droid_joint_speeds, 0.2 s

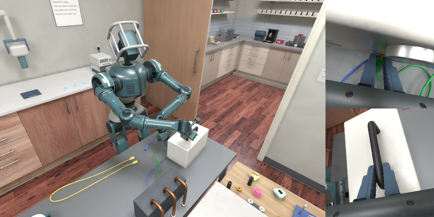R joints 77 8 -76 45 -66 79 -60, 562 33 186, -22 64 -74, 97 9 -22, 14. L joints 72 9 -104 96 -139 81 103, 456 -17 49, 49 6 -87, 10 -100 -1, 14. Torso joints 484. Base. Camera 1022 -708 899, -58 62 -53, 72 69 2

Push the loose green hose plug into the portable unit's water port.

[0.03, -0.07, 0.01, -0.14, 0.01, 0.04, -0.06, 1.00, -0.06, -0.01, -0.03, 0.19, -0.07, 0.16, 0.19, 0.95, -0.001, 0.000, 0.000, 0.00]
